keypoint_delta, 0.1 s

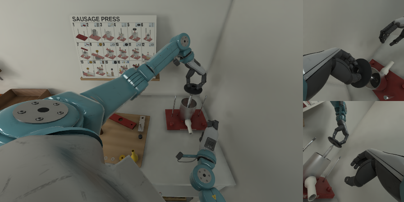R 253 468 325, 34 54 77, 37 -83 42, 40, tips 15 19 124, 21 74 125, 4 74 125. L 218 364 518, -1 100 -1, -98 -1 20, 26, tips 15 -26 124, 25 -67 125, 6 -67 125. Base. Head 47 42. Camera 626, 0 67 74, 100 0 0

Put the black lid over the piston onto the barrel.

R500500500499504498502496502t500500500m500500500 L499501501517499496487499502t502476492i498513496m500512495 B500500500
